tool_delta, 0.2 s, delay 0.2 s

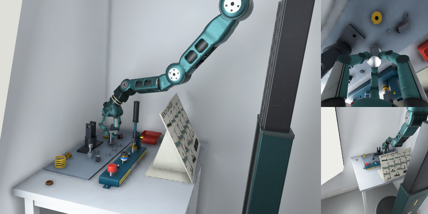R -198 494 1333, 0 100 0, 100 0 0, 27, tips 0 -22 151, 19 11 152, -19 11 152. Base. Camera 563, 2 25 97, 100 -8 0

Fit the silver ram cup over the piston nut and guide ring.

R500501488500500500485t500520490i475485484m526485484 B500500500
